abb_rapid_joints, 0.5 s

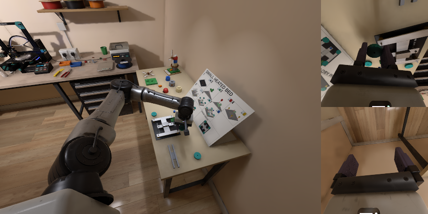R joints 69 38 -78 134 77 -100 92, 351 -121 937, 0 0 -100, -1 100 0, 94. L joints 49 75 -62 108 77 -81 93, 431 448 871, 0 0 -100, -88 48 0, 36. Torso joints 390. Base. Head 73 45. Camera 184 78 1462, 21 68 -70, 96 -29 0
T_ROB_R: MoveAbsJ [68.5,38.4,-77.9,133.7,76.6,-100.5,91.7], vmax, fine, tool0;
T_ROB_R: g_MoveTo 94.0;
T_ROB_L: MoveAbsJ [48.7,75.4,-61.8,108.3,76.9,-81.3,92.5], vmax, fine, tool0;
T_ROB_L: g_MoveTo 36.0;
Set_torso [389.7];
Set_base [0.0,0.0,0.0];
Set_head [72.9,44.7];

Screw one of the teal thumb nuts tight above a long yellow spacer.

T_ROB_L: MoveAbsJ [45.2,78.0,-62.0,109.6,76.2,-77.7,106.9], vmax, fine, tool0;
T_ROB_L: g_MoveTo 1.2;
Set_base [0.0,0.1,0.0];
